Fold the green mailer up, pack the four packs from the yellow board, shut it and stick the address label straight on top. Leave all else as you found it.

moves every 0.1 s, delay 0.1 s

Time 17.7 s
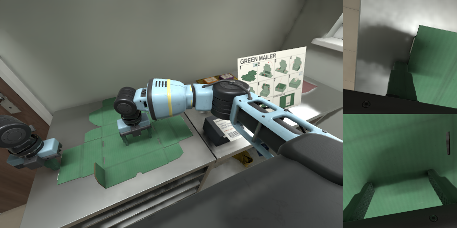C545 R464621332500600500592500538090e540560326 L393622303499600500592501539000e367552232 E478545

L504492503505501487500
L506487504507501483500
L508486504508500482500
L510487505508500482500
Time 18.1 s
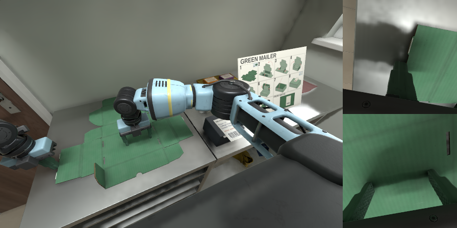C545 R464621331500600500592500538090e541560326 L394618303517598507591481538000e364553224 E478545

L513489507507500482500
L518490509506500484500
L525490512505500487500e500501501
L532488514503501493500
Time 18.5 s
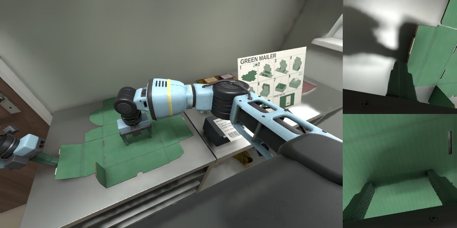C545 R464621332500600501592500538090e541560326 L397613304537592516584460536000e363554221 E478545

L533486516
L530483515499500503500
L528485514497500507500
L529487514497500508500
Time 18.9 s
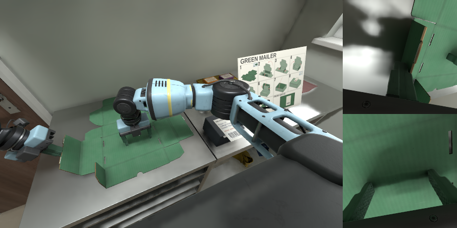C545 R464620332500600501592500538090e541560326 L411605310539591516584458535000e366551230 E478545

L525490513497500506500
L515494508498500503500
L501499503499500502500
L481503494498500505500e496494492
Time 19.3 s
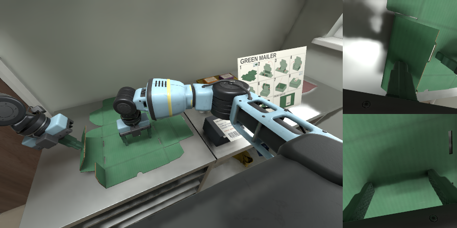C545 R464620331500600500592500538090e540560325 L419602313531594513587466536000e369549236 E478545

L463507486496500509500e493492486
L455510483495500512500
L455514485494500514500
L460514497494500513500
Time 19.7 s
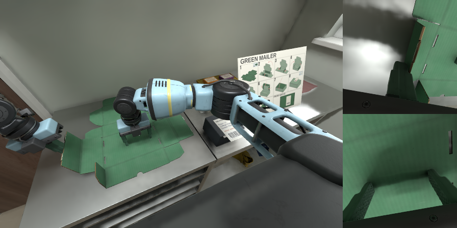C545 R464620331500600500592500538090e540560326 L404605307517598507591481538000e366546231 E478545

L466513513495500510500
L475511529497500508500
L483511540498500505500e520501536
L493512544499500504500
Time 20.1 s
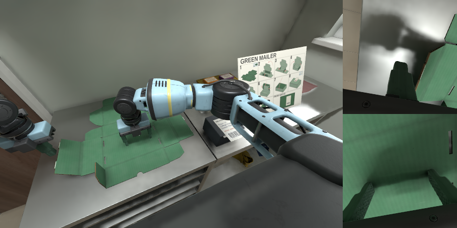C545 R464620331500600500592500538090e540560326 L392609312504600502592495539000e369547237 E478545

L502515543499500503500
L517520536
L527520528500500501500
L521513515
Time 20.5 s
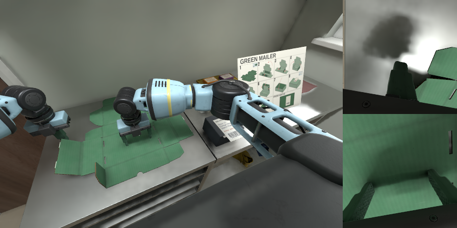C545 R464621331500600500592500538090e540560325 L395617330501600499592500539000e384552257 E478545

L508505506
hold
hold
L504509504
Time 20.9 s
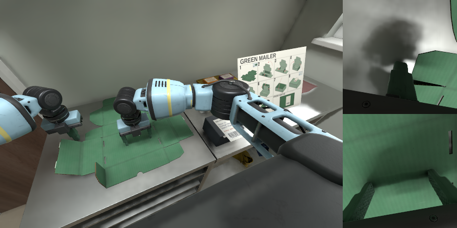C545 R464621332500600500593500538090e540560326 L398619333500600500592500539000e385552258 E478545

L509515506
L512512507
L511504507
L510505505
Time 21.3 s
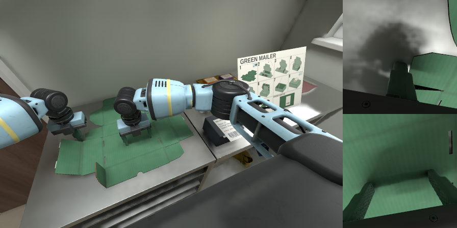C545 R464621332500600501593500538090e540560326 L401622334499600500592501539000e387554260 E478545

L506503503501501498500
L506496503503501492500e493498494
L507488504505500486500e488497489
L510481505507500483500
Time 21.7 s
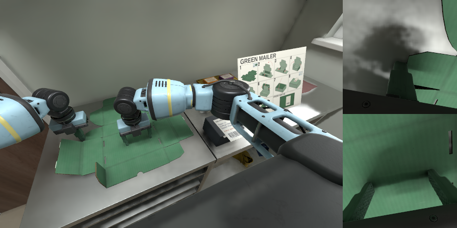C545 R464621332500600500593500538090e541560326 L402620335505600502592494539000e385553258 E478545

L513480506507501484500
L517482508505501488500
L521484509
L524489511500501499500
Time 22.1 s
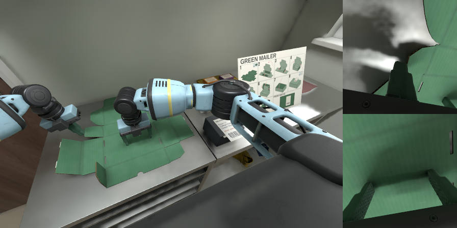C545 R464621332500600501593500538090e541560326 L405613336522597510589476538000e382553255 E478545

L527495512498501504500
L523496512497500507500
L523498511497500507500
L526504512499500503500
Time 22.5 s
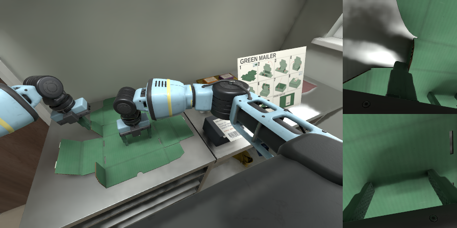C545 R464621331500600500593500538090e540560326 L416608341517598507591482538000e390550263 E478545

L530510514501500498500e517503513
L528519513502500493500
L524524512503500491500
L516524508503500493500
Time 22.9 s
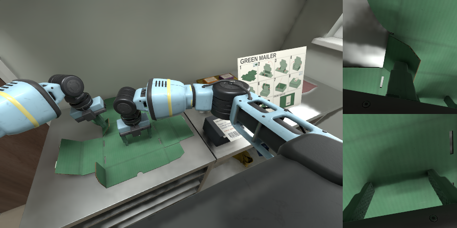C545 R464621331500600500593500538090e540560325 L427612345519598508590479538000e395552267 E478545

L510519505502500495500
L504511503
L500503501500500500500
L488489496498500506500
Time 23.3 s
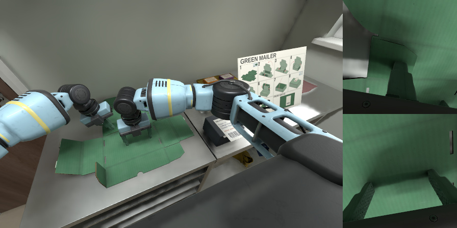C545 R464621332500600501593500538090e541560326 L432619347527596511588471537000e397558268 E478545

R502510501499499500460 L474474490495501511500
R508497510500499500460 L468470486496503511500
R514485522500499500460 L472476484498507509500e484478490
R519481537499500501460 L483478485501512505500
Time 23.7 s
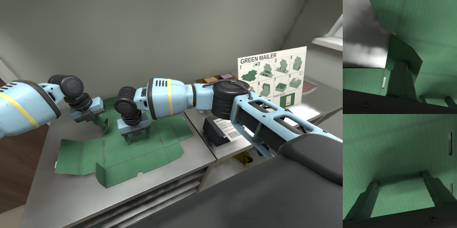C545 R467619334501600501592499538059e543558326 L422609342513599506593486535000e392548264 E478545

R523489545499500500460 L495478486504516501540
R525498548500500500463 L505485487504517500540
R524499548 L511490489504517500540
R528501547e509495502 L517496489505518499540
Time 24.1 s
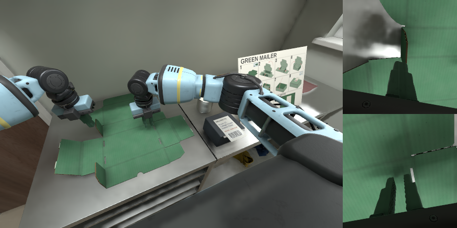C545 R476614353500600500592500539001e549556327 L421601336512599509599487512000e386545259 E478545

R533504543 L522500489505518498540
R538508535 L525502489504517499540
R540513526 L525503490504517499540
R527510515 L524504492505518499540
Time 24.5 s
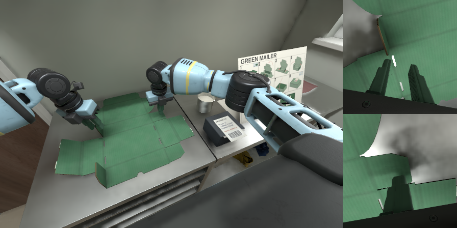C545 R491617370500600500592500538000e557556328 L430600331516598512598486484045e384546257 E478545

L523506493505518499540e501503501
L523508495505517499534
L523509497504517499500
R500501500 L524511499504517499500
